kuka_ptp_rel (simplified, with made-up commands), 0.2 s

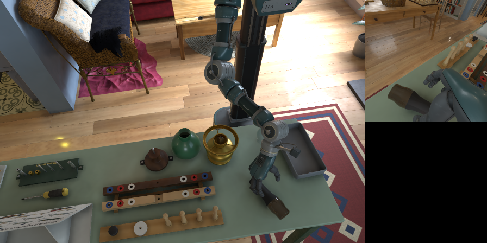R joints 40 16 -42 64 4 -69 105, 697 -140 108, 31 32 -90, 48 -87 -14, 70, tips 15 5 124, 24 89 125, 7 89 125, -10 40 66, -22 39 59. Torso joints 820. Base. Camera 1056 -426 1067, -59 0 -81, 10 99 -8

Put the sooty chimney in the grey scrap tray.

PTP_REL {A1 -0.12, A2 -1.99, A3 0.30, A4 -4.69, A5 -1.64, A6 2.17, A7 2.42}
GRIP(69.6)
